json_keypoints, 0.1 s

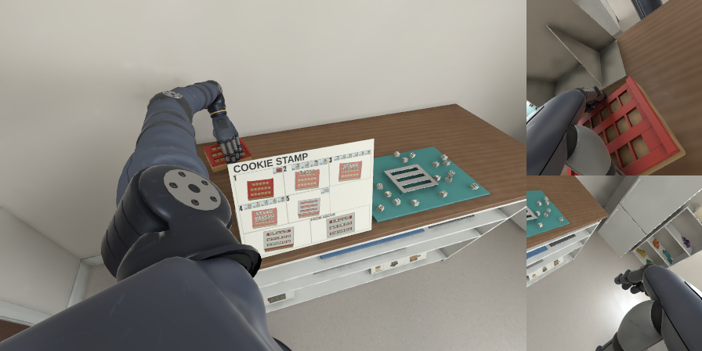R 486 -197 471, 0 0 -100, 100 0 0, 96, tips 15 -12 123, 21 106 124, 4 106 125, -13 107 122, -28 104 102. L 292 679 100, 0 -1 -100, 10 100 -1, 96, tips 15 10 122, 21 -115 118, 4 -113 121, -12 -113 118, -28 -108 99. Base. Head 59 47. Camera 92 70 652, 35 58 -73, 85 -52 0
{"right": {"points": [486.0, -197.3, 591.3, 427.9, -197.3, 471.4, 543.9, -197.4, 471.3], "thumb": [14.9, -12.0, 123.1], "index": [21.1, 105.7, 124.2], "middle": [3.9, 106.3, 125.3], "ring": [-12.6, 106.7, 121.6], "little": [-28.2, 104.4, 102.2]}, "left": {"points": [292.0, 680.2, 220.0, 297.6, 737.2, 99.6, 286.5, 621.7, 100.4], "thumb": [14.6, 10.5, 122.4], "index": [20.7, -114.6, 118.3], "middle": [4.0, -112.8, 121.1], "ring": [-11.7, -113.3, 117.5], "little": [-27.9, -108.0, 99.4]}, "base": [0.0, 0.0, 0.000], "head": [1.025, 0.823]}

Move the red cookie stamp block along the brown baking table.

{"right": {"points": [485.5, -198.7, 591.3, 427.5, -198.6, 471.3, 543.5, -198.8, 471.3]}, "left": {"points": [269.9, 688.2, 221.8, 271.5, 745.4, 101.8, 269.5, 631.2, 101.7], "thumb": [13.5, 0.7, 124.4], "index": [21.0, -111.0, 120.1], "middle": [3.9, -107.7, 122.1], "ring": [-11.4, -111.8, 118.0], "little": [-27.9, -107.6, 99.8]}, "base": [0.1, 0.0, 0.000], "head": [1.024, 0.823]}
